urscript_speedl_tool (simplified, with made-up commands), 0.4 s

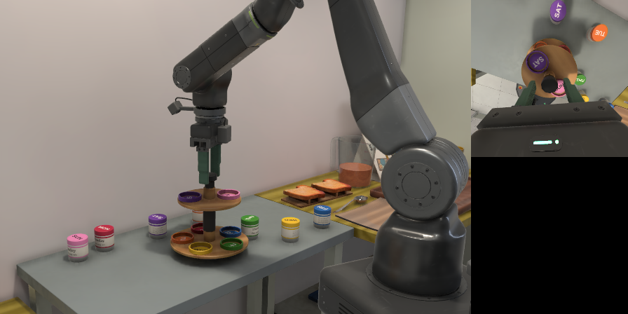R -53 332 1153, 0 100 0, 33 0 94, 56. Camera 1309, 0 24 97, 100 -1 0

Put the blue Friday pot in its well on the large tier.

speedl(in_tool([-0.011, 0.012, -0.065, -0.01, 0.04, -0.02]), a=5)
rq_move(125)
